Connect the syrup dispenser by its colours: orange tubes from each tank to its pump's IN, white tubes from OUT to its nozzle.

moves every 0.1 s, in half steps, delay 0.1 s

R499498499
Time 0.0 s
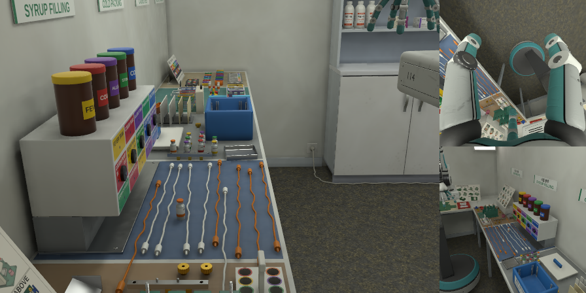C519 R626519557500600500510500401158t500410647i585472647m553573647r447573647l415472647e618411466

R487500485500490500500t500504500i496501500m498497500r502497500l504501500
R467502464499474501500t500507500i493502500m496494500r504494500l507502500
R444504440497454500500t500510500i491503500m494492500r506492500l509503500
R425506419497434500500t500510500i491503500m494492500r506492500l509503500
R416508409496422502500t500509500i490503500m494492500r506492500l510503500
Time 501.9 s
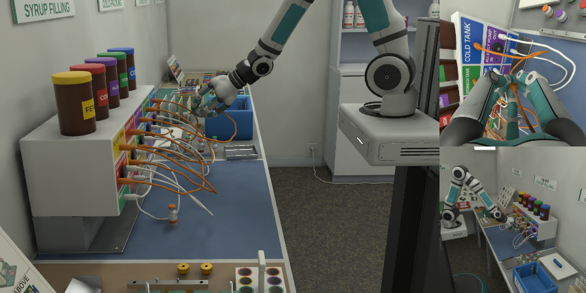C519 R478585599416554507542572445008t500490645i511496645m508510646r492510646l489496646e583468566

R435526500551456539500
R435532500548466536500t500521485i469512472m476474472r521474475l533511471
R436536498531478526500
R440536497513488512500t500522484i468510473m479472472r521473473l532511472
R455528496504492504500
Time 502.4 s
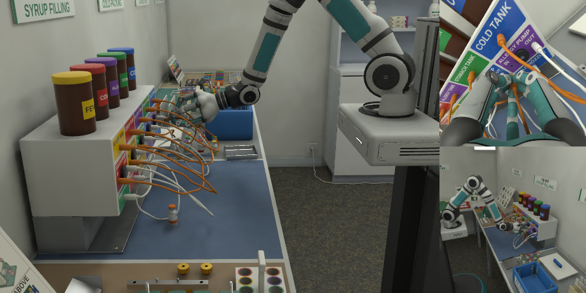C519 R461591599405530497530594483009t500490645i511496645m508510646r492510646l489496646e565481576

R469518498
R486508501
hold
R501500499
hold
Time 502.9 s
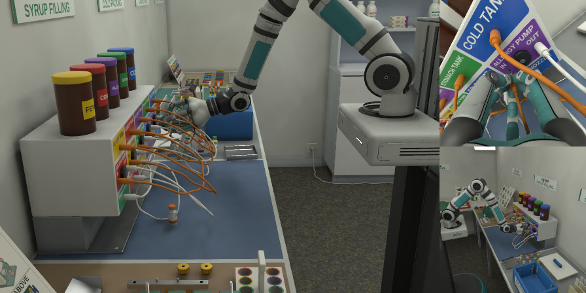C519 R455595598405530495530594485008t500490645i511496646m509510646r492510646l489496646e559487578

R501498499
hold
hold
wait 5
R499496499
R496496499500498500500
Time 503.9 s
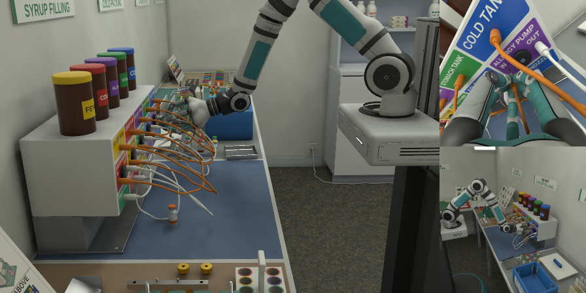C519 R455595598405530495530594485008t500490645i511496646m509510646r492510646l489496646e559487578

R492496500501496499500
R489498500
R490498499
R493498499
R492498500
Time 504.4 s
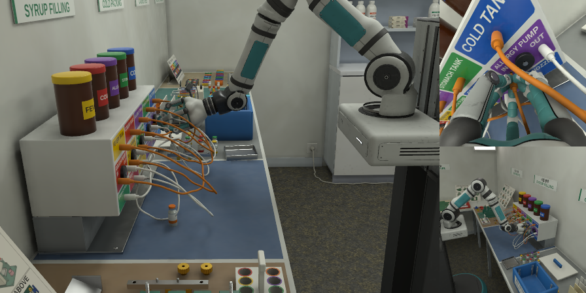C519 R453595598405530494531594486008t500490645i511496646m509510646r492510646l489496646e558488578

R492498500
R490498499
R487498499
R503498500
hold
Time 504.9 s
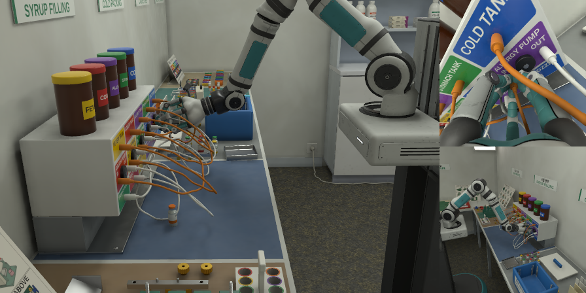C519 R451595598405530494531594486008t500490645i511496646m509510646r492510646l489496646e558488578

R504500498
hold
hold
hold
R496498499
R487498499
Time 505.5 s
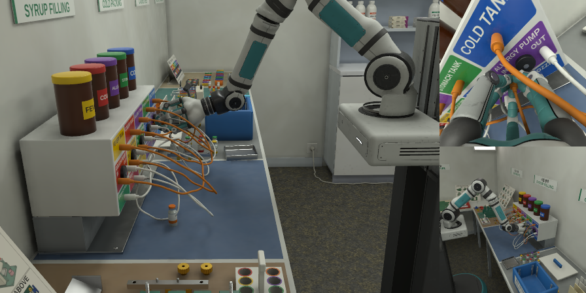C519 R451595598405530494531594486008t500490645i511496646m509510646r492510646l489496646e558488578

R482498499
R476498500
R472498498
R466498499
hold
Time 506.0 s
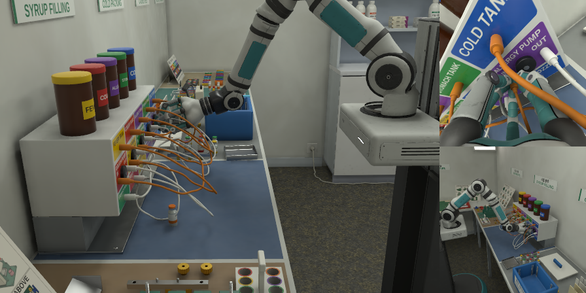C519 R449595598405531494531594486008t500490644i511496645m509510646r492511646l489497645e556489578

hold
hold
R490498499500500500500t500520486i470510475m479473473r520473474l531509474
R503498500t500511491i480507484m485481482r514481483l521506483
R506498500t500496499i499501496m497498495r502497495l502500496
R507498498t500486502i511497501m504509500r494508500l489496501
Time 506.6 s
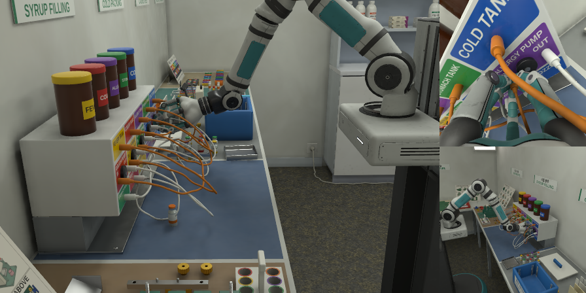C519 R449595598405531494532594486009t500489644i511496645m509510646r492511646l489497645e557489578

R513496498t500486503i513496502m505511501r493510501l487496502
R523494499t500488503i513496503m506511502r493510503l486496503
R528492502t500496501i510497502m503505501r494508502l494498501
R533490500
R537482499t500501500m500499500l501500500
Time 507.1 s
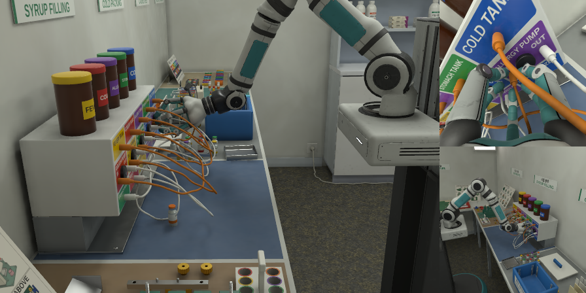C519 R454594598405531494532594486036t500475647i526491647m515521647r484522647l475492647e560486578

R537476499r501499500
R525482499i500501500r502497500
Ri498501500
R501498501
Ri497501500
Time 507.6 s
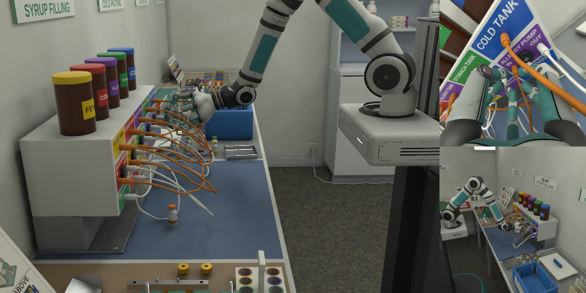C519 R460591598405531494531594486034t500475647i527492647m515520647r485521647l476492647e564483577

Ri497501500
hold
R504498498i498500499
R515494495
R531490490
R543486488
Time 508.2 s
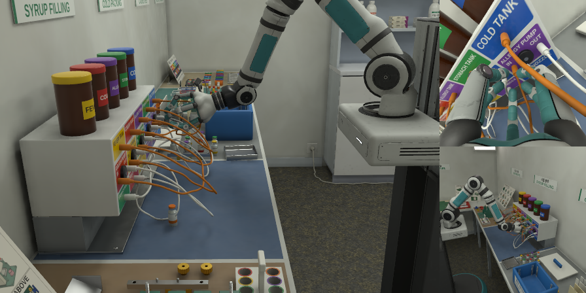C519 R462590597405531494532594486034t500475647i523493646m515520647r485520647l476492647e565481577

R548482487
R552476488
R555468494
R555454499
R553442508t500498500i502499500m501502500r499501500l499500500
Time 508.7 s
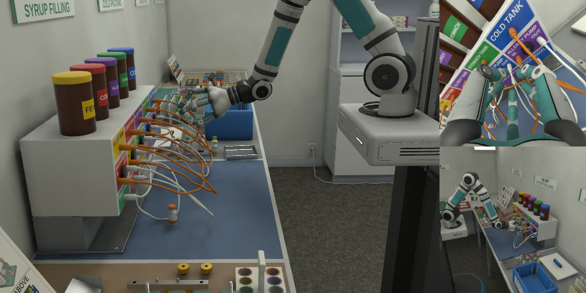C519 R475584595405531494531594486034t500475647i523493646m515520647r485520647l476492647e577473573

R545430517t500497500i504499500m502503500r498502500l497499500
R536422525t500498500i502499500m501501500r499501500l499500500
R531418531t500496500i504499500m502503500r498503500l496499500
R525416534t500499500i501500500m501501500r499501500l498499500
R521420533t500496500i504499500m503504500r497504500l495498500
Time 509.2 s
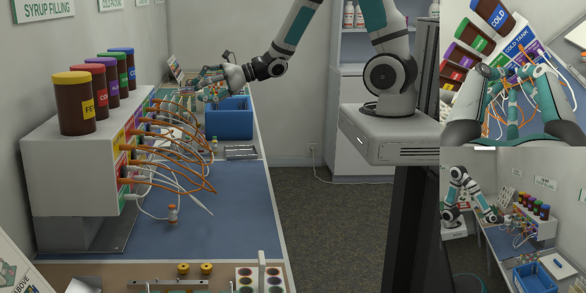C519 R486564601405531494531594486040t500472647i527491646m517522646r484522647l474492647e596464564

R518426530t500499500i502499500m501501500r499501500l499499500
R514438526t500496500i505498500m502504500r498504500l496499500
R511454521t500493500i507498500m504506500r496506500l494498500
R506474511t500493500i507498500m504506500r496506500l493498500
hold
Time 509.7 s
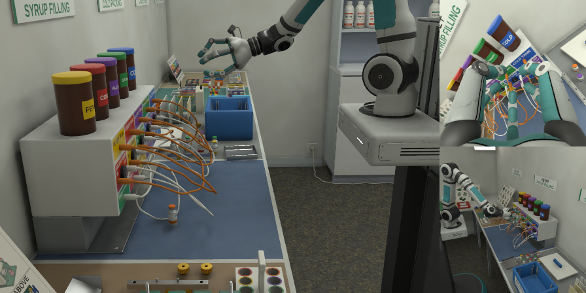C519 R490548607405531494532594486053t500465647i533489646m520528646r480528647l468489647e605461558

hold
hold
hold
hold
hold
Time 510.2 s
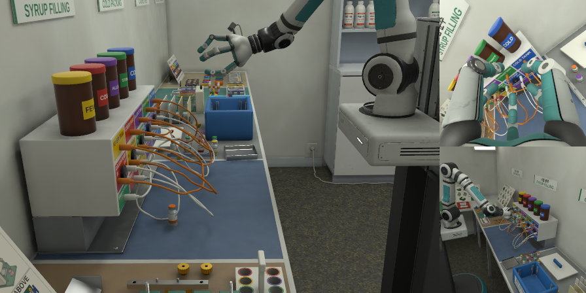C519 R490547608405531494532594486059t500463647i536488646m522530647r478530647l464488647e605461558

hold
hold
hold
hold
